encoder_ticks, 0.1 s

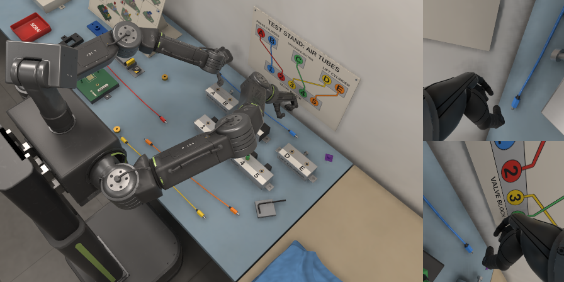R joints 99 22 -126 67 -123 63 -125, 688 -256 89, -3 -55 -83, 100 -6 1, 14, tips 14 21 91, 14 58 91, 5 36 63, -8 34 55, -18 33 50. L joints 90 4 -119 55 54 -66 53, 692 97 59, 7 54 -84, -99 11 -1, 14, tips 14 -21 90, 14 -58 92, 6 -37 62, -8 -34 55, -18 -33 50. Torso joints 676. Base. Camera -39 -661 1235, 34 38 -86, 73 -68 -1
3170,2298,615,2810,650,2770,629,14,14,21,91,14,58,91,5,36,63,-8,34,55,-18,33,50,3071,2092,699,2677,2659,1301,2655,14,14,-21,90,14,-58,92,6,-37,62,-8,-34,55,-18,-33,50,676,0,0,2048

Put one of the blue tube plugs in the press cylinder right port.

3162,2289,613,2798,654,2775,626,14,14,20,91,14,58,91,5,37,63,-8,33,55,-18,33,49,3062,2080,698,2657,2661,1298,2645,14,14,-20,91,14,-58,92,6,-37,62,-8,-34,55,-18,-33,49,677,0,0,2048
